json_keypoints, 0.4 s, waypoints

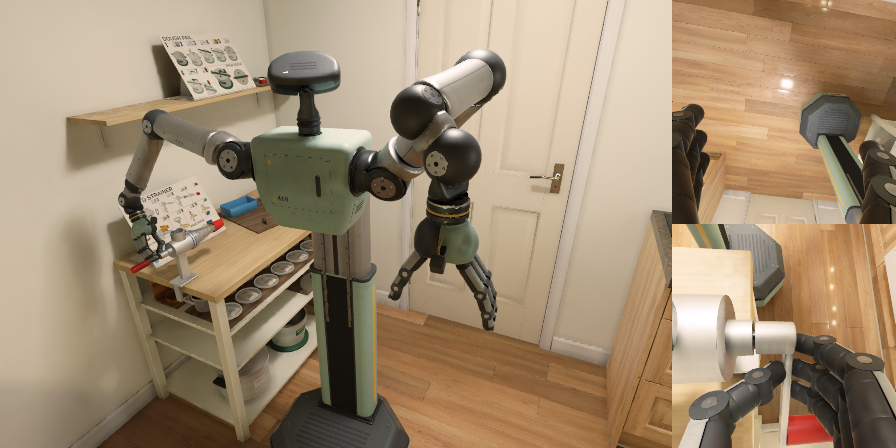R 100 -674 143, 16 50 -85, 99 -5 16, 0, tips 0 -7 142, 23 15 147, 0 11 147, -23 8 146. L 496 458 489, 0 0 -100, 0 -100 0, 126, tips 0 76 145, 23 -74 147, 0 -74 147, -23 -74 147. Base. Camera 1055 554 886, -81 -40 -42, -42 91 -5
{"right": {"points": [81.0, -734.2, 244.7, 90.4, -673.3, 141.3, 110.3, -674.3, 144.5], "thumb": [0.0, -6.6, 142.4], "index": [23.0, 14.6, 147.4], "middle": [0.0, 11.2, 146.5], "ring": [-23.0, 8.0, 146.3]}, "left": {"points": [496.7, 458.1, 609.0, 496.5, 385.0, 489.1, 496.5, 531.1, 489.0], "thumb": [0.0, 75.7, 144.9], "index": [23.0, -74.1, 146.5], "middle": [0.0, -74.1, 146.5], "ring": [-23.0, -74.1, 146.5]}, "base": [0.0, 0.0, 0.000]}

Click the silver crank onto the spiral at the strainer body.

{"right": {"points": [85.2, -732.9, 245.1, 95.2, -672.4, 141.4, 114.9, -674.5, 144.0], "thumb": [0.0, 24.2, 118.7], "index": [23.0, -10.0, 136.3], "middle": [0.0, -11.7, 135.2], "ring": [-23.0, -14.4, 134.6]}, "left": {"points": [496.1, 457.9, 609.4, 495.8, 384.9, 489.4, 495.8, 531.0, 489.4]}, "base": [-0.1, 0.0, 0.000]}
